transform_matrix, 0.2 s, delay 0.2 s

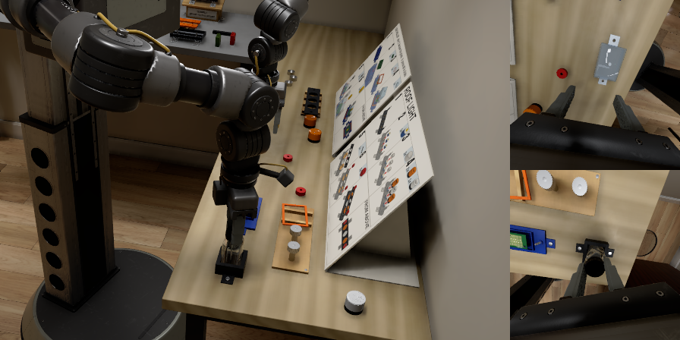R 536 -251 91, 0 0 -100, 66 -75 0, 32. L 389 159 92, 1 0 -100, -93 -37 -1, 70. Base. Camera 886 -1008 773, -33 77 -54, 89 44 9
right matrix: 0.754 0.657 0.001 0.536 0.657 -0.754 0.000 -0.251 0.000 0.001 -1.000 0.091; gripper: 0.032
left matrix: 0.366 -0.931 0.005 0.389 -0.931 -0.366 0.003 0.159 -0.001 -0.006 -1.000 0.092; gripper: 0.070
base: 0.000 0.000 0.000

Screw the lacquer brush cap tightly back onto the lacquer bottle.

right matrix: 0.999 0.046 0.000 0.536 0.046 -0.999 0.001 -0.252 0.000 -0.001 -1.000 0.090; gripper: 0.042
left matrix: 0.366 -0.931 0.005 0.390 -0.931 -0.366 0.003 0.159 -0.001 -0.006 -1.000 0.092
